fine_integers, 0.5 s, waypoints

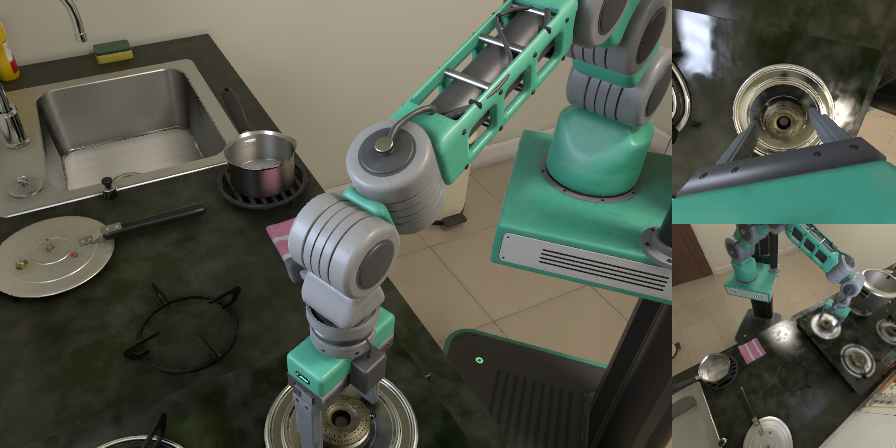R 294 552 124, 0 0 -100, -38 -93 0, 84. Camera 162 921 736, 27 -72 -64, -94 -35 0
29401,55196,12354,-30805,6012,-47,8364

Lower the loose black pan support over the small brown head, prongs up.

34888,51170,16175,-30799,5996,-89,8364
